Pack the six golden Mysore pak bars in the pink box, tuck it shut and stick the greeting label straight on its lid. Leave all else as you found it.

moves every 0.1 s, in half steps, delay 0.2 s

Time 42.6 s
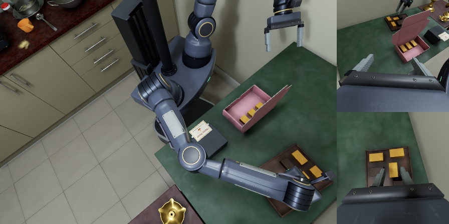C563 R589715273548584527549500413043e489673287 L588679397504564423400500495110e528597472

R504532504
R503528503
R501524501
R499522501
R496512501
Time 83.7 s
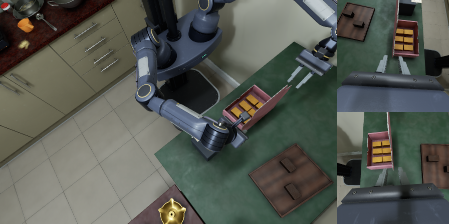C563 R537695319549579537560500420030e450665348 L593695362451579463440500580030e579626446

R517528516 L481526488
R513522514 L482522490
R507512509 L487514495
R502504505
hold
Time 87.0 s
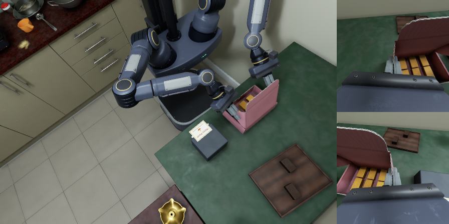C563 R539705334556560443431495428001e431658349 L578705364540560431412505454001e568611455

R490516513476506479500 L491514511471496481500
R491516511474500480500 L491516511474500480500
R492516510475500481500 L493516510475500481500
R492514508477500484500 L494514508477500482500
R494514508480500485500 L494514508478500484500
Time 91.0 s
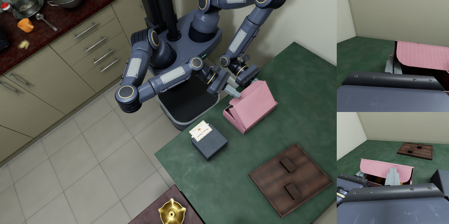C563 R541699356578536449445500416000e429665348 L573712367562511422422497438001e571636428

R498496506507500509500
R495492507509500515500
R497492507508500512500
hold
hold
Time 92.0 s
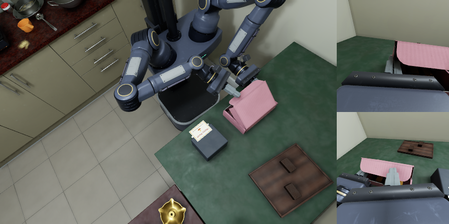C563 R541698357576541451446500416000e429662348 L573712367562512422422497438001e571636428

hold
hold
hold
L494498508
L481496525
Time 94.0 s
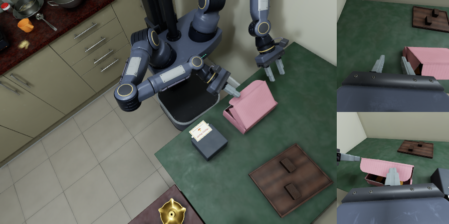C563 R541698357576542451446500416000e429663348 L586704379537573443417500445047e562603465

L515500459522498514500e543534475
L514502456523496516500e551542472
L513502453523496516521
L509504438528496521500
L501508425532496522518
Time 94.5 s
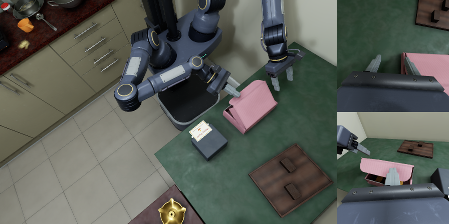C563 R541698357576542451446500416000e429663348 L590704367529586459419500442074e567608458

L473518415530498521500
L443526415522498516509
L422532422515498511500
L419536429508498506500
L434542446505500504500
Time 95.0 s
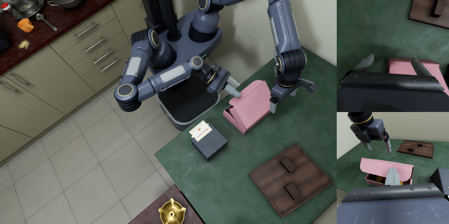C563 R541698357576542451446500416000e429662348 L583709347513597482420500440108e571627435

L460546470504500502500
L482544490
L490540502
L492524514
L489510521
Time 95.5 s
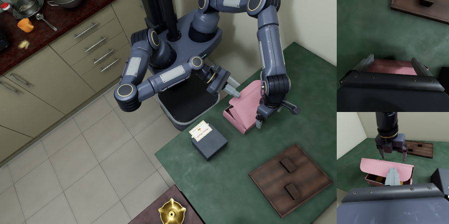C563 R541698357576541451446500416000e429663348 L571720337511599487420501440108e563640420

R500504500495502496500 L491500516
R501510498493502491500 L497498507499500502500
R501518498489500485500
R499522502487500479500
R498524504486500477500
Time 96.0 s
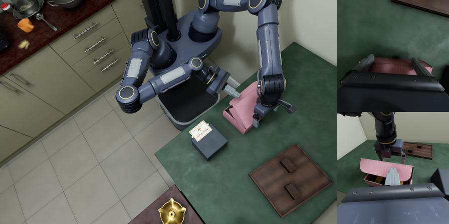C563 R541700357578536449445500416000e429666348 L569723339510599486420500440108e564638422

R497524503486500477500
R496524505485500479500
R496524505486500481500
R497524503488500482500
R498524504491500485500
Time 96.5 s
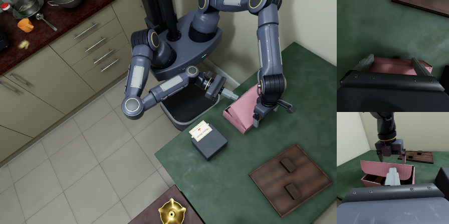C563 R540706358583514446446500416000e426686348 L569723340510599486420500440108e565638422

R496522505492502488500
R495522507493502491500
R497522507
R497520507499500497500
R497518507502500501500
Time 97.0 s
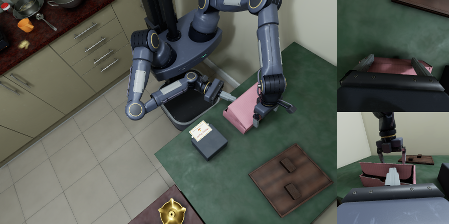C563 R539712359584500445445500416000e423701352 L569723339510599486420500440108e565638422

R494516508
R497510507501500503500
R498504504
hold
hold
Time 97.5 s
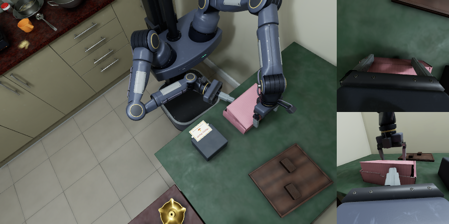C563 R538716360584501445445500416000e422705354 L569723339510599486420500440108e565638422

hold
hold
R502498501
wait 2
R501500503 L499478502
L500456504496506498476
L498450521484520496500e510444543
R501498503 L496460542473534491460e525424575
L492472555467544490460e535426593
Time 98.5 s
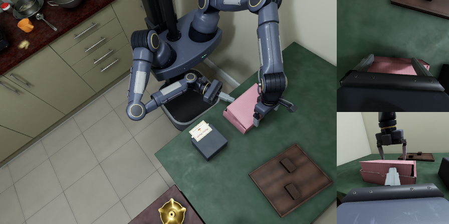C563 R538716360584502445445500416000e422705354 L569719339510598485419500441108e565636423

L488474560463550491460
L487478562463550491460
L482478562463548489460
L481478561463546489462
R497498503 L480482557466544492469
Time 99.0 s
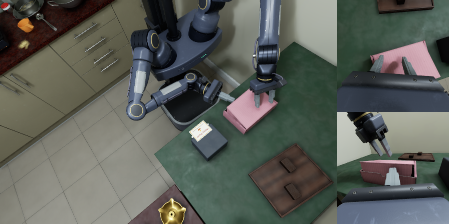C563 R538716360584502445445500416000e422705354 L567711352507588454403495476045e572618446

R486494507 L484498543478530495500
R472492514 L488516528488516497500
R464490518 L487526514
R465490516 L490530509
R478492510 L491528507500500500500
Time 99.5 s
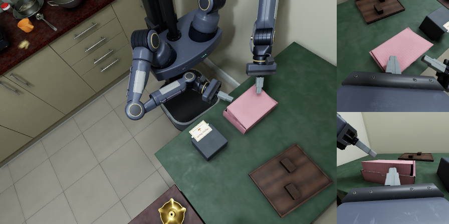C563 R536715362584502445445500416000e420704354 L563709365495575434400500508000e574612461

L491524507
L494514504
hold
hold
hold
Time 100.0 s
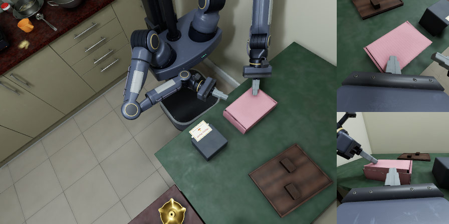C563 R531714364584502445445500416000e416704355 L561715366494574433400500509000e565609453

L499502502
L497506503
L497510503
L497512503
L499512502
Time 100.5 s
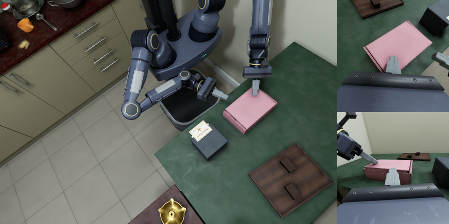C563 R531714364584502445445500416000e416704355 L561716366494574433400500509000e565609452

L497510501
L497510501
L497510503
L498510504
L499498502500500500500
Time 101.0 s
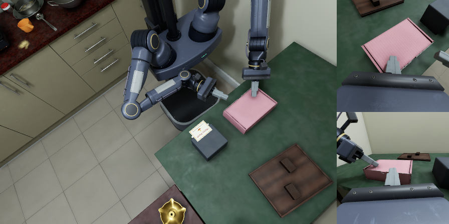C563 R531714364584502445445500416000e416704355 L561719366494574433400500509000e562610449

hold
hold
hold
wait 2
R485498494492502510500 L499482502500502500500
R469496485481502518510 L502466501499504502500
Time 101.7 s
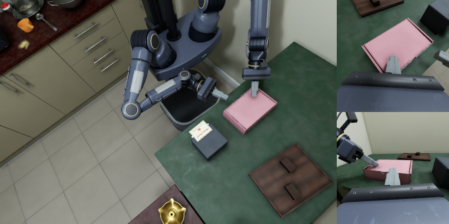C563 R531714364584502445445500416000e416704355 L561719366494574433400500509000e562609449

R457494478473502528508 L510462498492508503500
R453494473468504534500 L517468496485512505500e574532555
R445492470465506537510 L523472492479518504500e556530541
R438492467461506542500 L524474490474524506500
R435492464457506545504 L524478489471526507500
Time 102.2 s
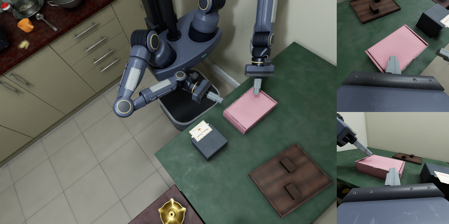C563 R523713359582507443446476420000e411691353 L563712365489571430401499514000e574613460

R435492464457506545500 L525480491474526506500
R434492461457506545508 L525482493476522505500
R435490464458506543500 L517486496482516506500
R434490461457506545504 L509492499490510504500
R430492460457506545500 L503494499496504500500
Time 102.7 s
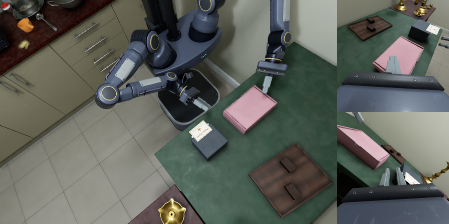C563 R506711350574515434461430440018e403665355 L570706362470552420406499535000e582619464

R428498454457506545500 L500498500498500499500
R426508445457506545500
R436512447462506538500
R451512457470504529500
R470508474481502518500
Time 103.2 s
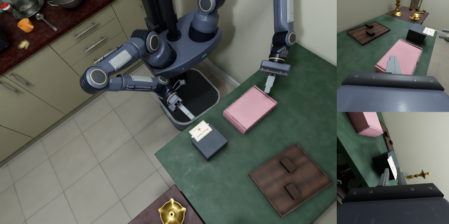C563 R488711338564516425494403475022e398647362 L571705362466547419408500539000e584621463

R485504489
hold
hold
R501498503
hold
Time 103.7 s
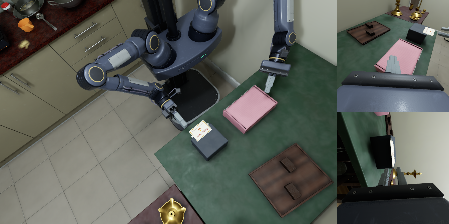C563 R481713331561514422508401489022e397645364 L571705362466548419408500539000e584621463

hold
R501498503
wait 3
R511500489
R520504478
R526504470
R523504471
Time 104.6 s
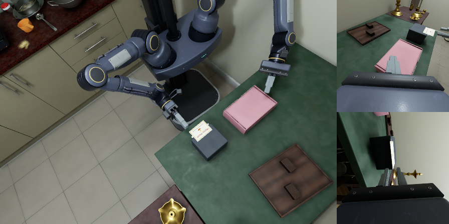C563 R483713330561513422508401489022e398645363 L571705362466547419408500539000e584621463

R520500474
R514498482
R508498492
R503498499
hold
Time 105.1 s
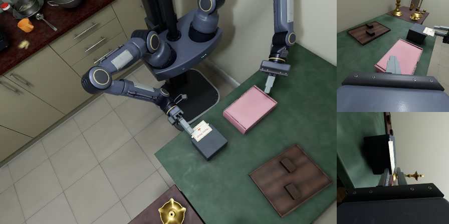C563 R488714323561513422508401489022e402646360 L571705362466548419408500539000e584621463

R499498502500502500478
hold
hold
hold
hold
